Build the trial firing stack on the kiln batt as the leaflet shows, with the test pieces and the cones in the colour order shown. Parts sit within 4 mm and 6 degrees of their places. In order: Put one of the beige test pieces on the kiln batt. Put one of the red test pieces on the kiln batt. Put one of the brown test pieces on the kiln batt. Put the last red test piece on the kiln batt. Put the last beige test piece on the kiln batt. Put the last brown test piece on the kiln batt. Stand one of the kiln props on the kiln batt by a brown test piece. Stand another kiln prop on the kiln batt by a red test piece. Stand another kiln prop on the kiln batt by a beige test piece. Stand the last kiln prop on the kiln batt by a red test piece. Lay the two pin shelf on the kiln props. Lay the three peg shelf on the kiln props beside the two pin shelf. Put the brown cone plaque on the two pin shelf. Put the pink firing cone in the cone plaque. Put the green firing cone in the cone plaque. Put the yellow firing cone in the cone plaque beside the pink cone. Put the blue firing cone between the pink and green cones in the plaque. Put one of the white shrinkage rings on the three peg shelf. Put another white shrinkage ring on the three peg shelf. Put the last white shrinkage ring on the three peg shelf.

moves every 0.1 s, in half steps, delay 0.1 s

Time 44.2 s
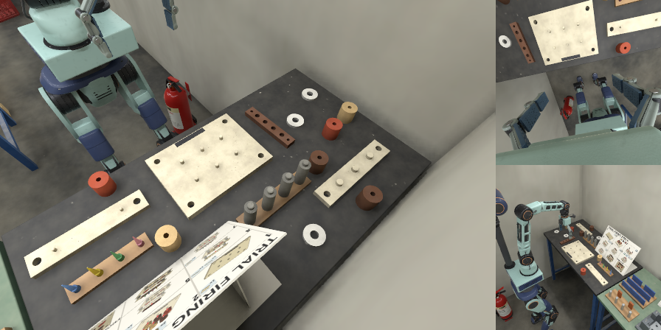C557 R447578374499600500428499431138e379488425

hold
B503502500
B512507500
B524515500
B536522500
B544527500
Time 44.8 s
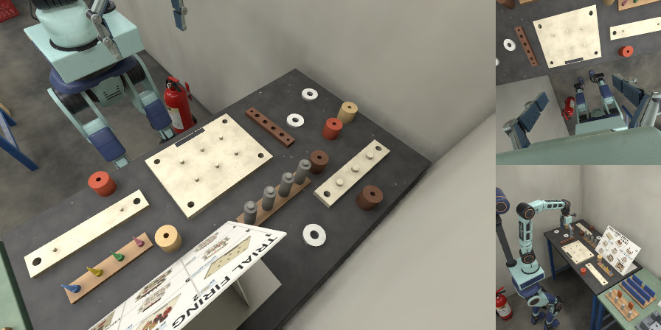C557 R454578372500600500428500431138e385488424

B549530500
B552532500
B552532499
B548530499
B541525500
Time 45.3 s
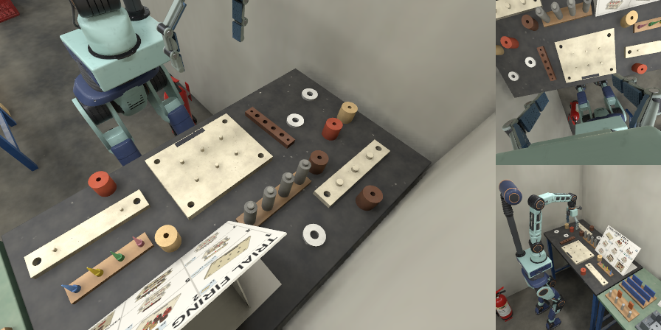C557 R486578364499600500427499431138e415488416

B532519500
B522513500
B510507500
hold
hold
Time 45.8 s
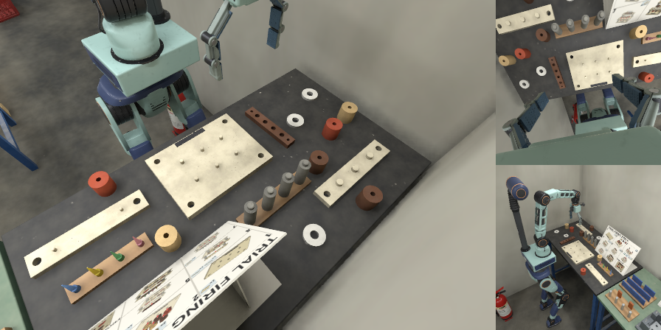C557 R500578360499600500427499431138e433488411

hold
hold
hold
hold
R491510487500500500460
R481522472500500500460
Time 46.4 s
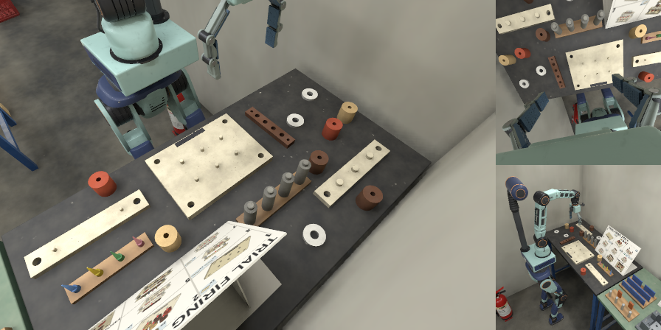C557 R500578360499600500427499431138e432488411

R469538454500502500460
R461550439500502500460
R454556430500502500460
R452558428498504500473
R450558428498504500500
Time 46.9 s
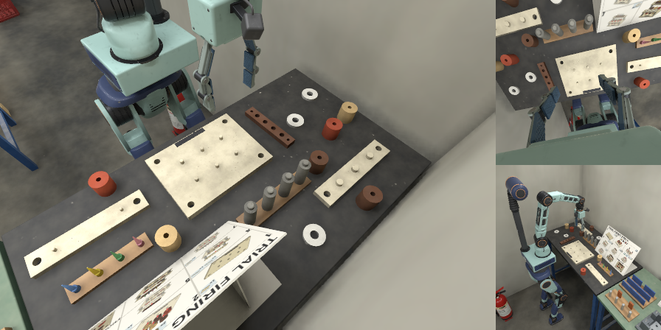C557 R491588347499600501427500432085e434489404

R452558430498504500500
R454558428498504500500
R452558428498504500500
R452558430498504500500
R452558430498504500500
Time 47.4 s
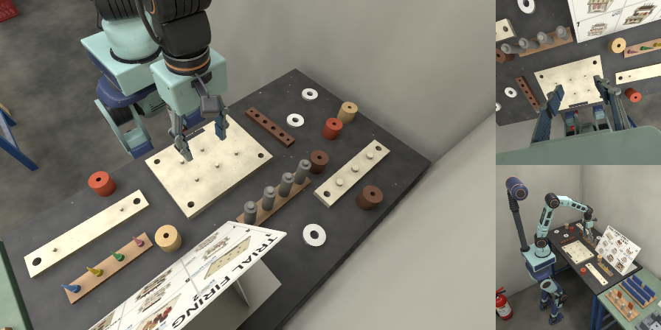C557 R479604327500600500424500435072e435494391

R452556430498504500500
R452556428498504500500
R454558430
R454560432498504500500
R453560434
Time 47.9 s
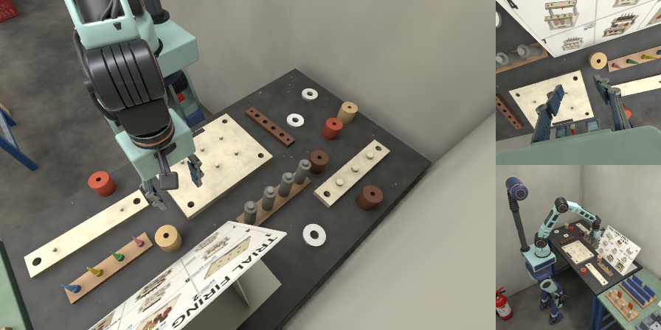C557 R466620308500600501422500437072e435502374

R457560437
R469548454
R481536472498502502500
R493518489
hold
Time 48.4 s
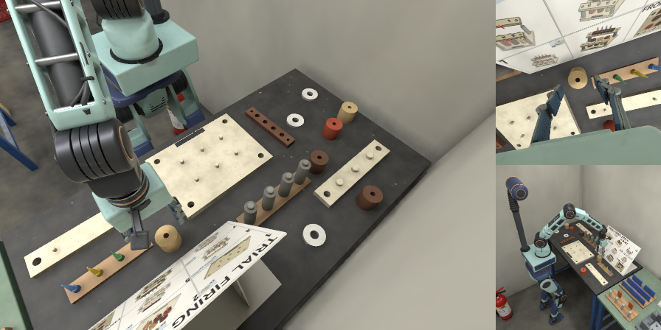C557 R457634294500600500421500439072e434512360

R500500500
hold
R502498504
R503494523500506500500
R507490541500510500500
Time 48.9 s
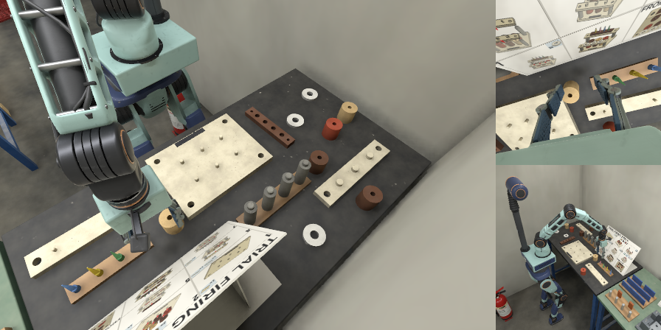C557 R456635294500600500421499439072e434512360

R508494549500512498500
R507504545500512498500
R503506527
hold
hold
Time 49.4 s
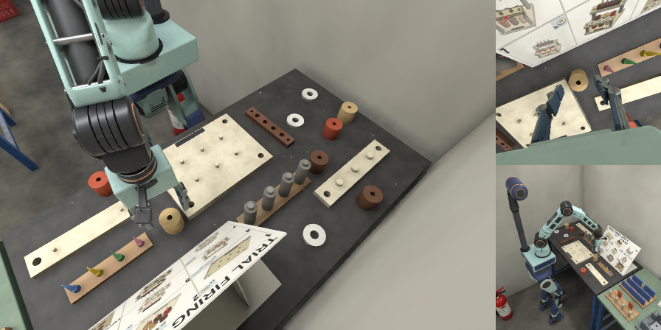C557 R458634304501600499415500447072e435507367

hold
hold
R500516502
R500532502
R500540502
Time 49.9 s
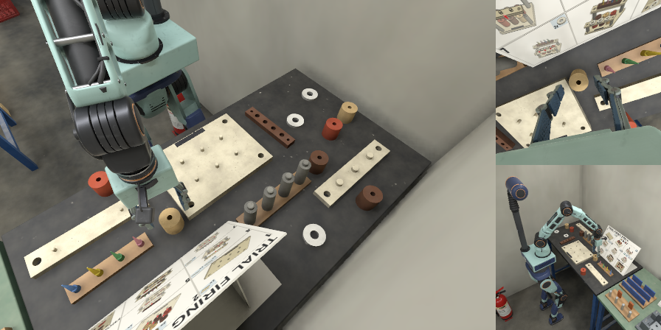C557 R458635304501600500415500447072e435508366

R500538500
R500530500500502502500
R500520500
R500510500500500500500
hold
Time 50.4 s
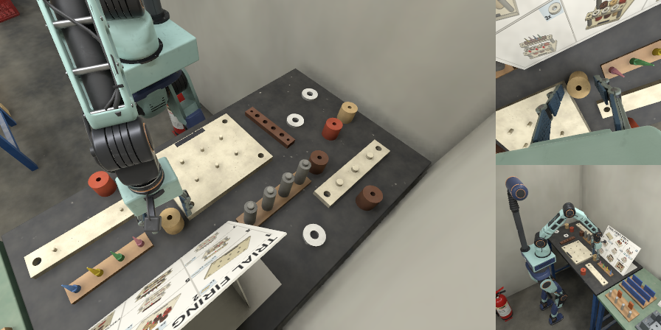C557 R458644305500600500415500447072e437512362

hold
R500500500500500500460
R500500500500500500460
R500500500500500500460
R500500500500500500460
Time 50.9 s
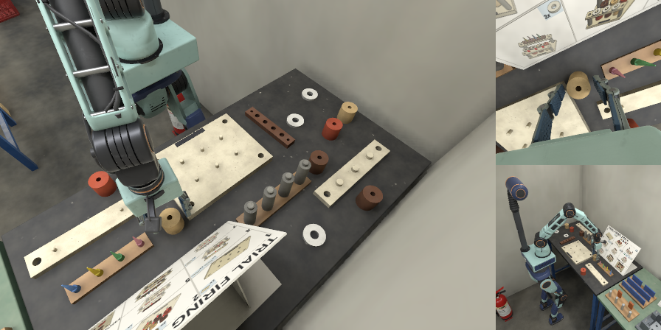C557 R458645305500600500415500447063e437512361

R500500500500500500460
R500500500500500500490
R500500500500500500490
R500500500500500500490
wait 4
R500482502
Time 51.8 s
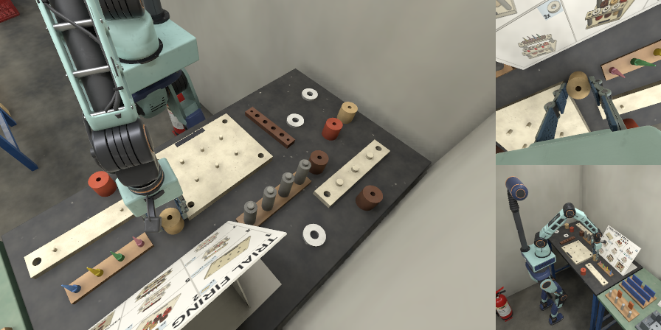C557 R458645305500600500415500447049e437512361

R501462508
R501438528
R502430555
R503440579
R503462595502498500500
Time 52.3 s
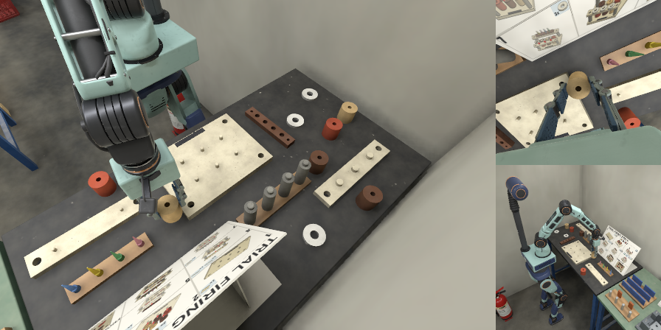C557 R458633311500600499415500447049e435504371

R502480601
R502490603
R502502603
R503512595
R502524569502498500500
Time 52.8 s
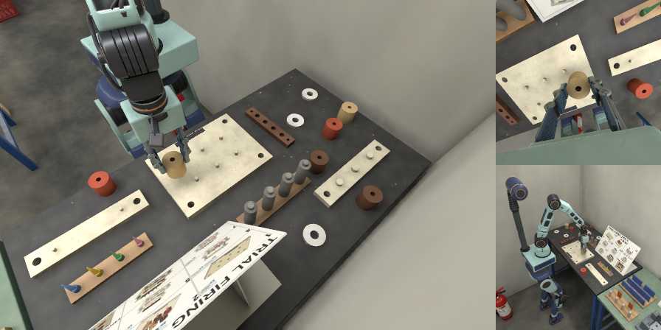C557 R458628338500600499416500446049e433493390

R502528536
R500520514
hold
hold
hold
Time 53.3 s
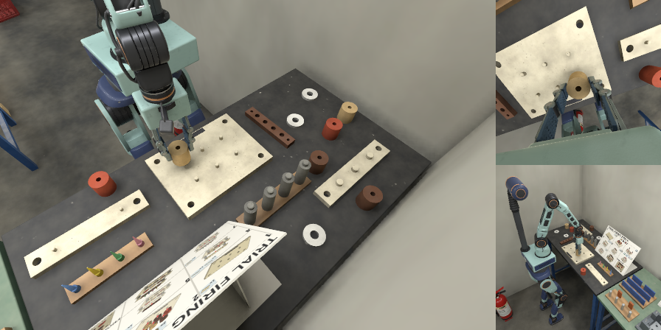C557 R458634348500600500416500446049e434493392

hold
R498502500
R498506502
R498510502
R498510500
R500508500
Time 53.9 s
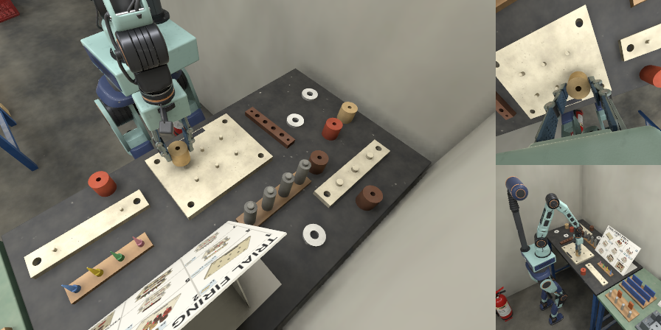C557 R458635348500600500416500446049e434493391

R500506500
R500508502
R500510500
R500510500
R500508500
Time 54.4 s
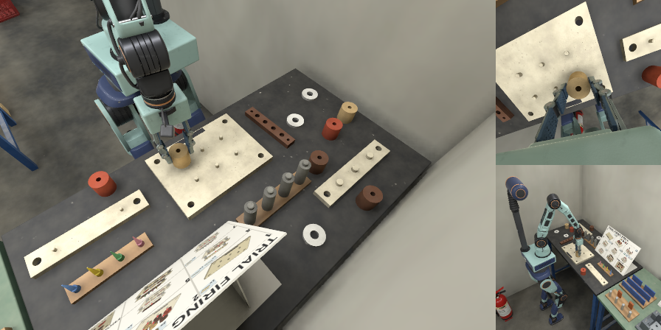C557 R458638348500600500416500446049e435494389

R500506500
R500506500
R500504500
hold
hold
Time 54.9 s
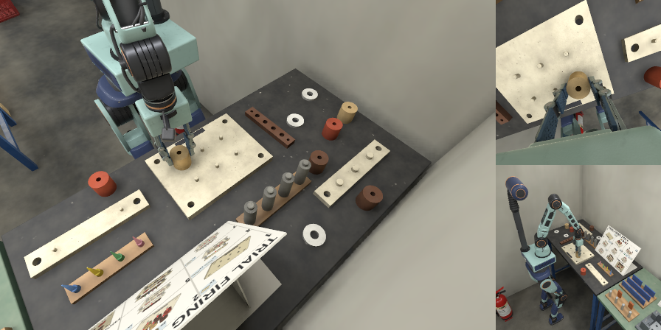C557 R458639348500600500416500446049e436495387

R500502500500500500515
R500502500500500500512
hold
hold
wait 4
R500482500
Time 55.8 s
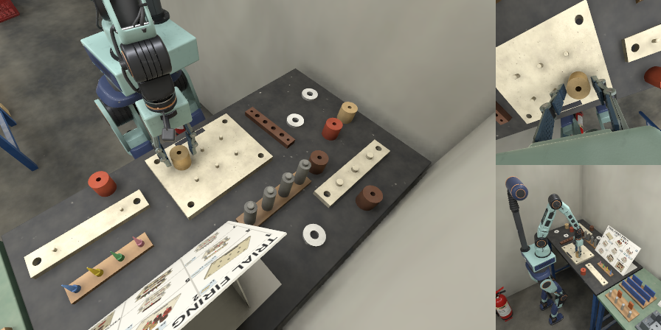C557 R458640348500600500416500446061e436495387

R498460498
R483438494
R461432485500502500500
R433450474
R411474467502504500511
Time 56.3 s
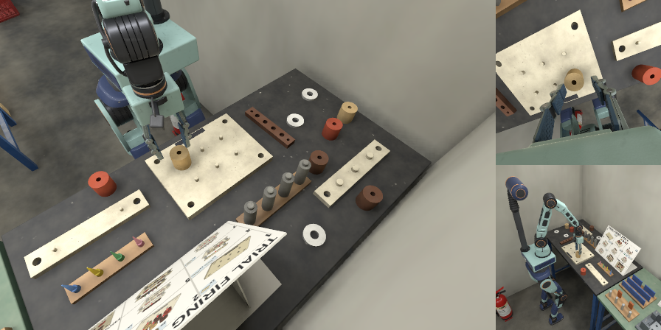C557 R454628346500600500416500446061e430491397

R400492464
R398504464500504500500
R398512464500504502500
R398516464500504502500
R404524464e468514460
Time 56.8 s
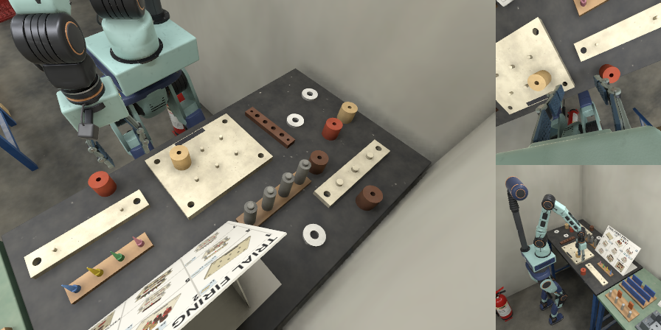C557 R429626337501600501414501449072e424491395

R411530469498502502500e467518456
R438532479498502502500
R465532488
R487522494
hold
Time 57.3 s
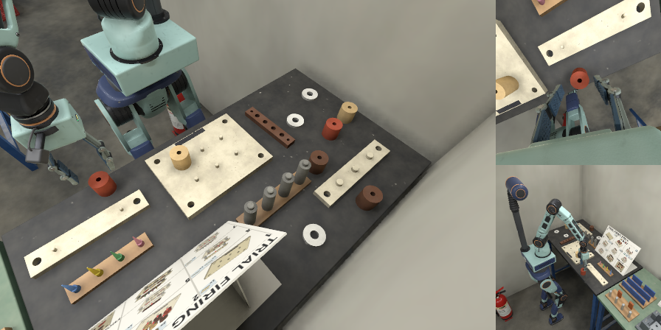C557 R409633330501600500413501450072e417495384

hold
hold
R502516500
R502532500
R502540500
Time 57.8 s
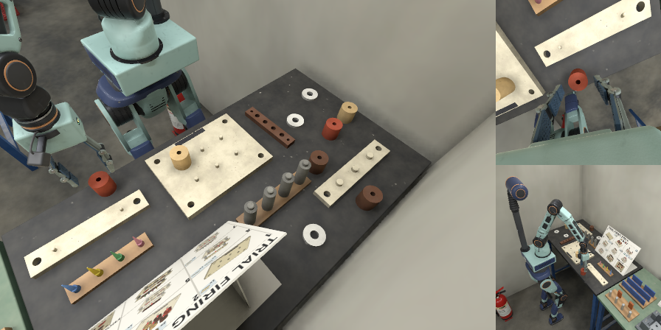C557 R409635330500600500413500450072e417496382

R500538500
R500530500
R500520500
R500510500500500502500
hold
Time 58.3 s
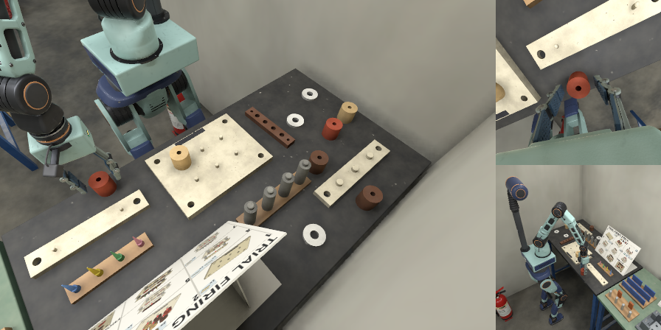C557 R409644330500600500413500450072e416500375

hold
R500500500500502500460
R500500500500500500460
R500500500500500500460
R500500500500500500460
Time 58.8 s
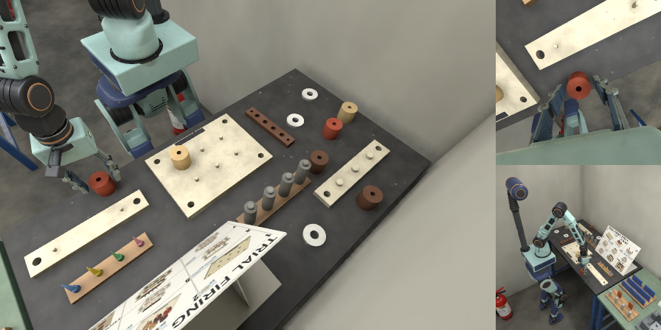C557 R409645330500600500413500451061e416500375

R500500500500500500460
R500500500500500500490
R500500500500500500490
R500500500500500500490
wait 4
R506484501
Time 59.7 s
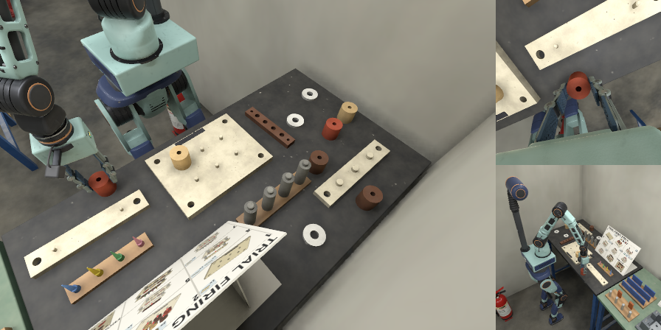C557 R409645330500600500413500451048e416500375

R516466500
R544452503
R570446504500498500500
R588448504
R592456505500498498500
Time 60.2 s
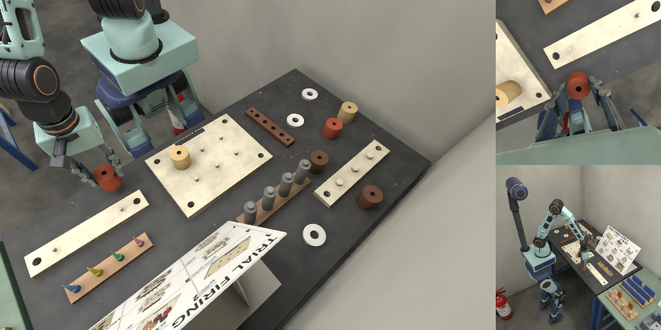C557 R418636330499600500413499450048e421496383

R596460505500496498500
R600462508
R598466508500498498500
R598470506500496498500
R600478506
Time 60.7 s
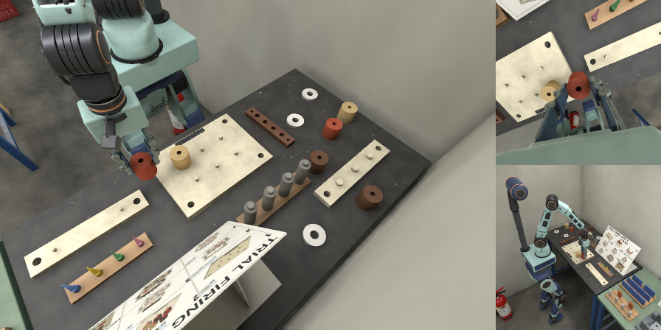C557 R444625332499600500414499448048e429493391

R602492506500496498500
R588524506
R568550506
R540554503500498498500
R516542500
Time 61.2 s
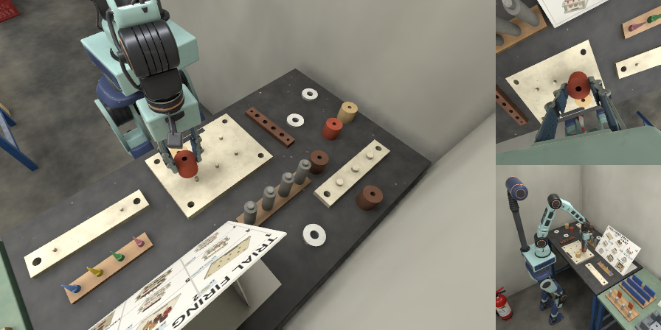C557 R467628334500600500416500446048e437495387

R502522500
hold
hold
R498498500
hold
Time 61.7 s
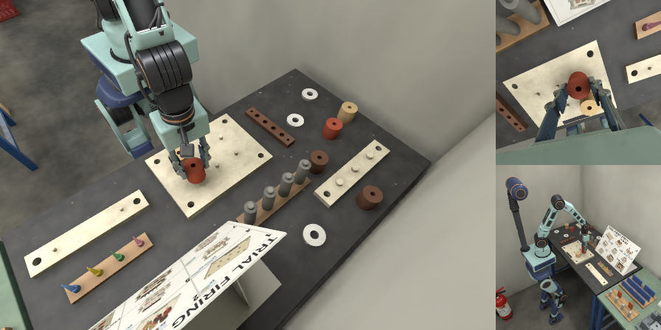C557 R470634334500600500416500445048e440498383

hold
hold
R498500500
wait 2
R500498500
hold
R500500500
R500504500
R500508500
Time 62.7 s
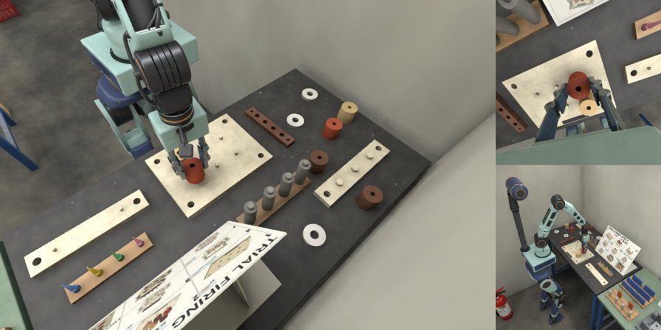C557 R469634334500600500416500445048e440498383

R500510498
R500510498
R500510500
R500510502
R500510502
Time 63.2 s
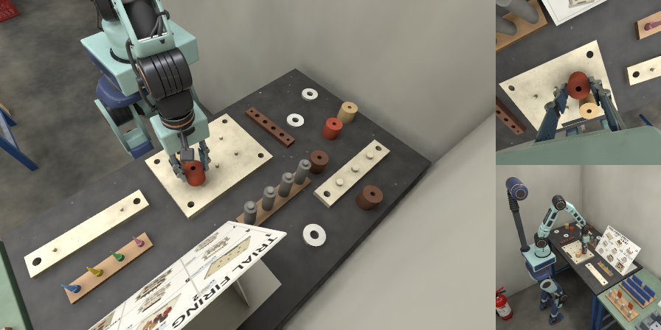C557 R469636334500600500416500445048e441499381

R500510500
R500510500
R500508500
hold
hold
